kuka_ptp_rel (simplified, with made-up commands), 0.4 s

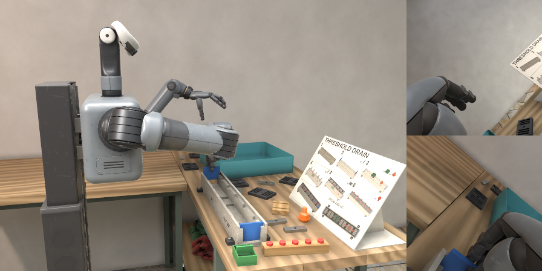R joints 78 8 -77 80 78 -47 -2, 462 284 99, 1 3 -100, 2 100 3, 1, tips 17 37 124, 24 54 125, 6 54 124, -14 43 56. L joints -1 48 39 127 76 -74 -8, 507 420 331, 48 -17 -86, -81 30 -50, 96, tips 17 13 122, 29 -106 123, 6 -107 125, -18 -107 121. Torso joints 656. Base. Camera 56 -1111 565, 25 94 -21, 97 -25 0

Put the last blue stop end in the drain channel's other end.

R: PTP_REL {A1 -0.78, A2 -0.49, A3 -0.63, A4 -0.72, A5 -0.50, A6 0.71, A7 -0.37}
R: GRIP(0.0)
